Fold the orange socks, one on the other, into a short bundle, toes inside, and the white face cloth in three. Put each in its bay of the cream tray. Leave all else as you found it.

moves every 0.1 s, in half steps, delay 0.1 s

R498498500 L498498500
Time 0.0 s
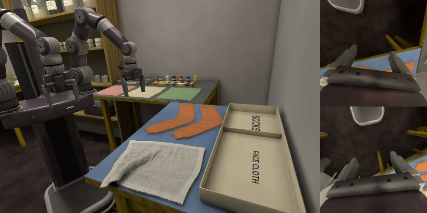C521 R395556430500600500579500561094e337466446 L462567483500600500579500561094e410467502

R498492500 L498492500
R498480500e498482500 L498478500e498482500
R496462501e498464500 L498462500e498464500
R496450501e498454502 L496450501e498454502
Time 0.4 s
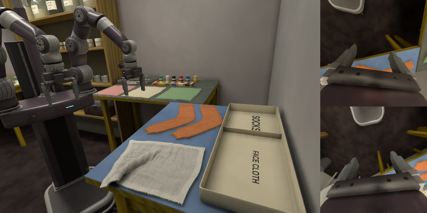C521 R395552430500600500579500561094e336462446 L462563483500600500579500561094e410464502

R496450501e498456502 L496448501e496454501
R498454500e500458500 L498452500e498456500
R498460500e502460500 L498460500e502460498
R498474500e504464499 L498474500e507466497
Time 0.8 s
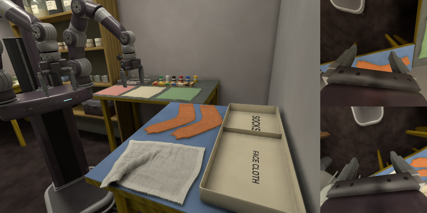C521 R395542430500600500579500561094e336453446 L462553483500600500579500561094e409454503

hold
hold
R498498500
hold
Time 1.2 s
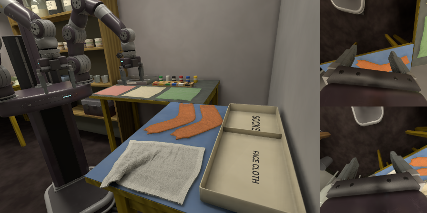C521 R395541430500600500579500561094e337450446 L462552483500600500579500561094e410452502

hold
B502500501
B508501506
L498498500 B517502513
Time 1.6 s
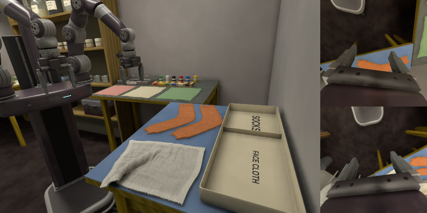C521 R396540430500600500578500562094e338450445 L463551484500600500579500561094e411452502

B528504520
B538506527
B547507534
B554509540
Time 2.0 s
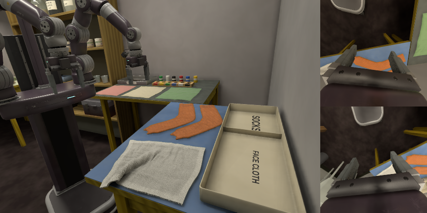C521 R412540424500600500573500568094e353450435 L474551483500600500574500567094e422452497

B559510543
B564511546
B567511548
B567511549
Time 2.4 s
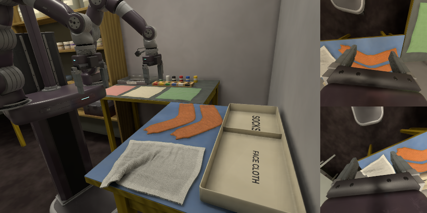C521 R442540416500600500563500577094e382450420 L496552484500600500564500577094e441452491

B566511549
B563511547
B559510544
B553508539
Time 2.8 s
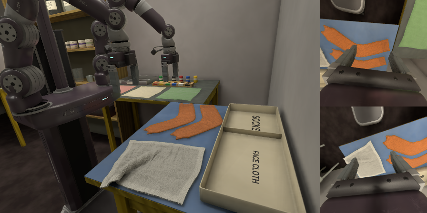C521 R474541414500600500552500585094e413450409 L517552488500600500553500585094e461452487

B547507534
B538506528
B529504521
B518502513
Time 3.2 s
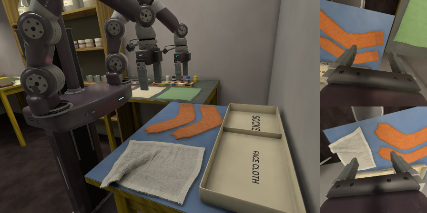C521 R493541414500600500544500590094e432450404 L530552492500600500545500589094e474452486

B508501506
hold
hold
hold
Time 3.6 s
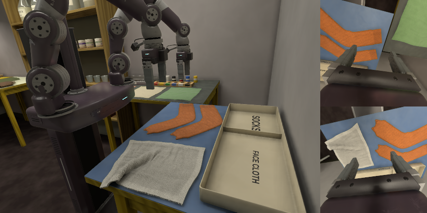C521 R494540415500600500543500590094e435450403 L530551493500600500544500590094e476452486

hold
hold
hold
hold
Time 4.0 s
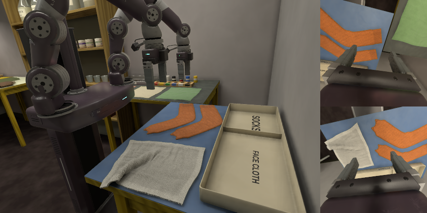C521 R495541415500600500543500590094e435450403 L531552492500600500544500590094e476452486

R502518498500508500490 L511510498500496500490
R512540498500516498468 L529526495498492500468
R525564498502526498500 L550544494498488500500
R529582499502534498479 L562556492498484502479
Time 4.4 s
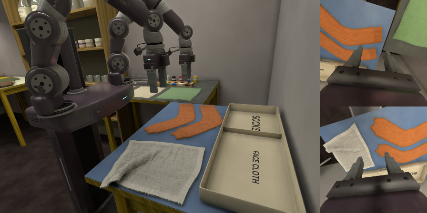C521 R499551414501600501556499583047e441453404 L539559491499600499538501593047e484456487

R529590499503536496500 L566562491498484500500
R529590497503536496496 L564564492496484499496
R527590496503538496500 L562564492496482499500
R525588498503538496500 L560566494496482497500
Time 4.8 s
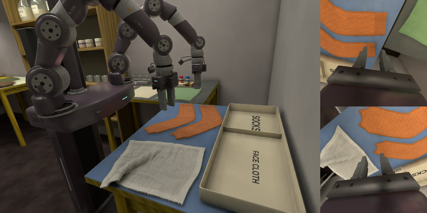C521 R505569414502600502574497567037e454463405 L551571490498600497527504596037e500468488

R520582499503534496500 L550564494498484498500
R514570498501528496500 L537556494498486498500
R509550497501520496500 L523540496498490498500
R502530498501512496500 L509524497
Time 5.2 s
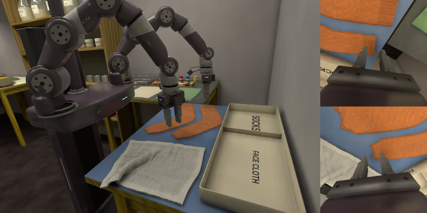C521 R509585414504600502587496549037e463472406 L560585488499600495517505598037e510479488

R498512500 L500510500500498498500
R496502499500502498500
R498498500
hold
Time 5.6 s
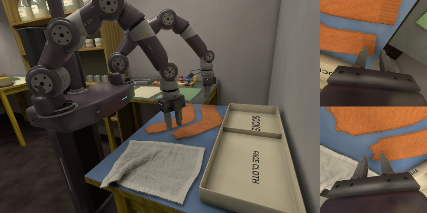C521 R509586414505600502588495547037e464473406 L560586488499600495516505599037e511480488

hold
hold
R496498499 L496496497
R496496499 L496494497
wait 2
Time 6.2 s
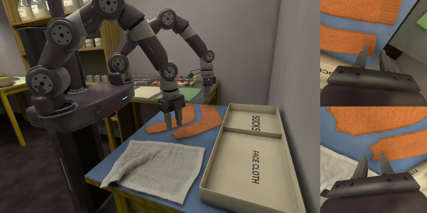C521 R509585414505600502588495548037e464473406 L560585488499600495517505599037e510479488

hold
R498508500500502500500 L498508500500498500500
R498520502 L498518500
R499532504500504500500 L498530498500496500500
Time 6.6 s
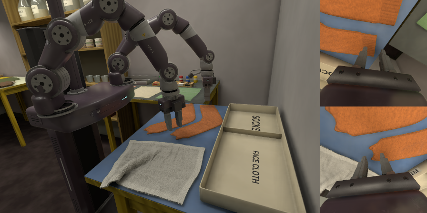C521 R509588414505600502588495547037e465474407 L560587488499600495516505599037e511481488

R501538504500506500500 L498538498500494500500
R502538502500506500500 L498538498
R498534502 L496534497500498500500
R498522500 L496522499500498498500
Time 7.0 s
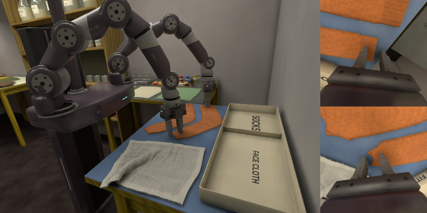C521 R509596415504600502590495544037e469480408 L561596488499600495513505599037e514486488

R498512500 L496512499
L498510500
hold
hold
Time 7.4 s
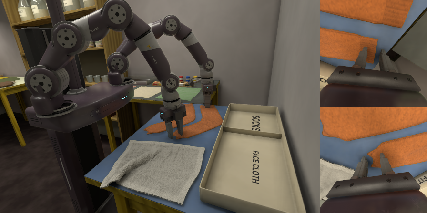C521 R509596415505600502590495544037e470481408 L560596488500600496512504599037e515487488

R498510500 L496506499
R498506500500500498493 L496504499498500502493
R500504500 L496502497
R504504503503500496492 L497502493496500499492
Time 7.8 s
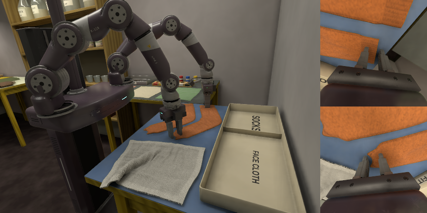C521 R509596415505600502590495544030e469480408 L560596488499600495512505599030e515487488

R504504503 L497502491496500499500
R504504503503500496492 L497502491496500501492
R506504503 L496502489
R504506503500500498495 L497502491496500499495
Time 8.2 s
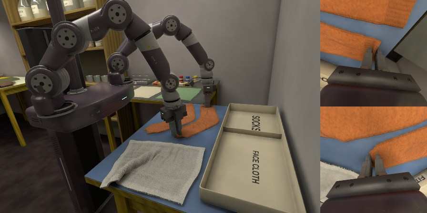C521 R511596416507600503590492544014e469481408 L560596486499600492512508599014e515487488

R504506503500500498500 L498502489
R504506503502500498495 L495504491498500500495
R504506503 L495504491
R504506501 L495504491
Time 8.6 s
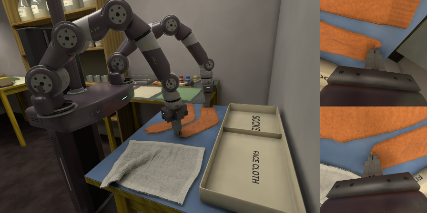C521 R512596417509600504590490543002e470481408 L560596485500600491513509599003e514487488

R502506500
hold
R498506500500500500490
hold
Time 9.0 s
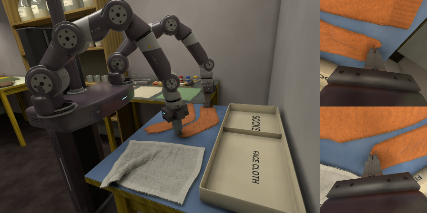C521 R513596417509600504590490543002e470481408 L560596484500600491513509599003e514487488

hold
R498494500 L496490497
R496476497 L497474495
R495446495500500502500 L495444493502502500500
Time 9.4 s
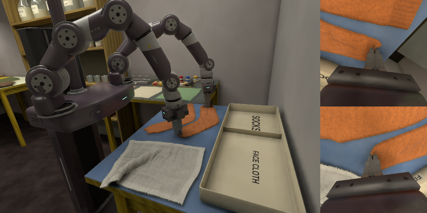C521 R513594417509600504590490543002e469479408 L560594484499600491512509599003e513485487

R489418494497500506500 L491416492506504499500
R483408491495500507500 L487406490508504499500
R480410489495500507500 L488408486508504499500
R482420487496500510500 L490420484508506501500
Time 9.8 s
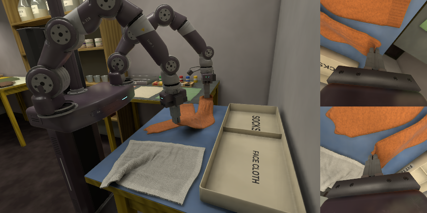C521 R510576415505600502590495543002e460468406 L558576482500600495515504599003e505473484

R484432487496498510500 L490432486508506501500
R487452490 L491450490
R491468494497500504500 L493468493504502499500
R494484497 L495484495
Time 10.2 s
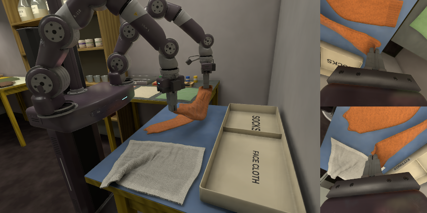C521 R507565413501600500590500544002e455463405 L557565480500600500518500598003e500467482

hold
hold
hold
hold
hold
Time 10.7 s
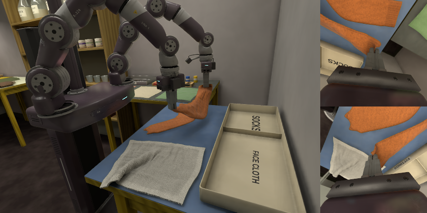C521 R508565413500600500590500544002e455463405 L557565479500600500518500598003e500467482

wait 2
R489504504 L491504507
R478510511 L482510513
R462520522 L466520525500498500500
R450530530 L452528535
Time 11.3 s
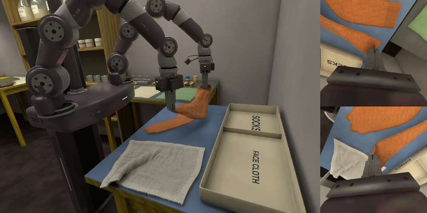C521 R505567415500600499590500544002e454462407 L554567482500600500518500598003e499466483

R446538534 L447536540500498500500
R446540534 L449538540502498500500
R446544532 L451544539502498500500
R451546528 L454546535502498500500
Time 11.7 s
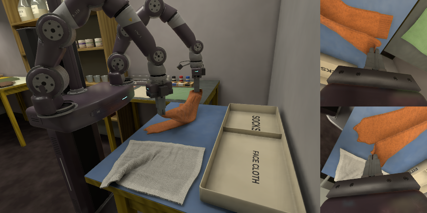C521 R494575422500600499590500544002e452464412 L544575490500600500517500599003e497466488

R455550527 L454550533
R457554525 L459552530500498500500
R464552521 L468550525
R473546514 L475546518502498500500
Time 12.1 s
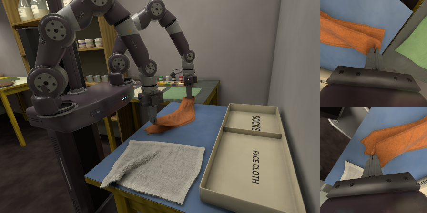C521 R485587428500600499590500544002e455469418 L535587498500600499515501599003e499471493

R485534508 L484534510
R491522503 L491520503
R496508501 L496508501500500498500
R496502499 L496502499
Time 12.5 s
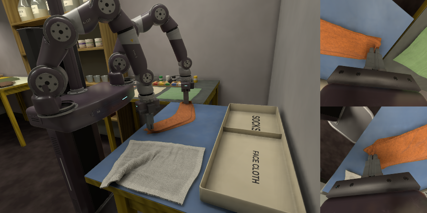C521 R482594430500600500590500544002e457472420 L533593500500600500515500599003e501474494

hold
hold
hold
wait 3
R494498497500500500510 L499496504500500500510
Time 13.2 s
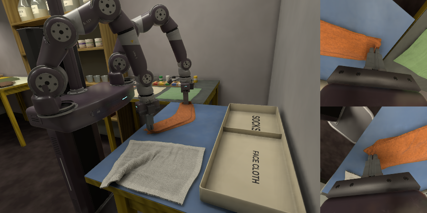C521 R482594430500600500590500544002e457472420 L533594500500600500515500599003e501474494

R492496497500500500530 L499496506500500500529
R487496494 L500496512
R481496491 L499496518
R477494490 L501494520
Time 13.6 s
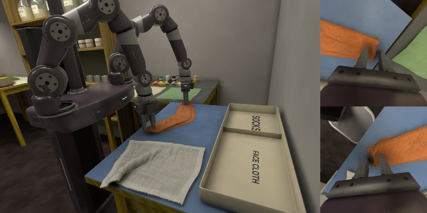C521 R480593429500600500590500544032e456471419 L533593502500600500515500599032e501474496

R481494491500500500519 L499492518500500500512
R498490500503500496500 L498490502496500499500
R517488509503500492509 L497488483492500501507
R520494511503500494500 L493494479
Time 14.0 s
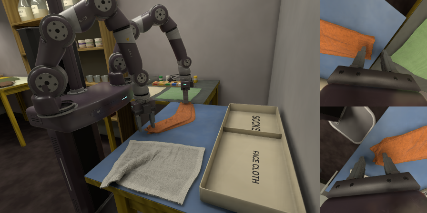C521 R480591429503600501590496544060e454469418 L533591502500600496515504599051e500473497

R517504509503500496500 L495502483496500501500
R509510506 L498508489
R502512500 L497512495498500500500
R498516500 L496516497
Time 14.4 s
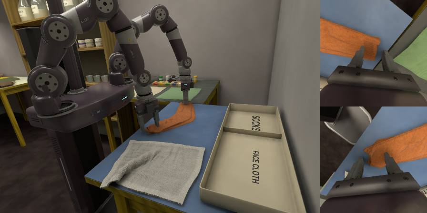C521 R482594430504600502590495544060e456471419 L533594501499600495514506599051e501474497

R496518499 L498518500
R498514500 L498514500
R498508500500500498490 L498508500500500500491
R502506500 L499504496498500500500
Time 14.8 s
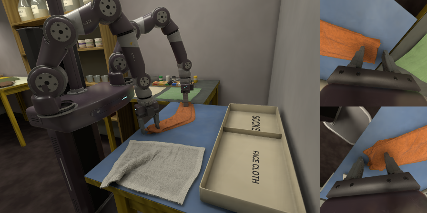C521 R482596430505600502590494544059e458473420 L532596500499600494515506599043e503476497

R506506503500500498481 L499504494498500500491
R508506503500500498500 L497504491498500500500
R506506503502500498490 L497506491498498500492
R508506503502500498500 L498504489498500502500
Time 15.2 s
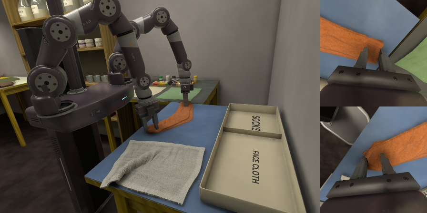C521 R484596431508600504590492544030e458474420 L532596499499600492514508599026e503476497

R508506501500500498490 L498504489498500502490
R510506504501500496500 L496504489498500502490
R506506503502500498490 L496506489498500500494
R508506501 L496504487498500500500
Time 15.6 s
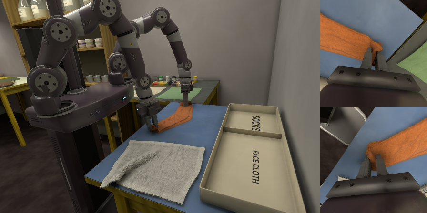C521 R486596433510599505589488544010e458474420 L532596497499599490514510598010e503476497

R506506501500500500495 L496504489498500502495
R508506503500500500495 L496504489500500502495
R508506503 L498504489500500500500
R506506501 L497504491
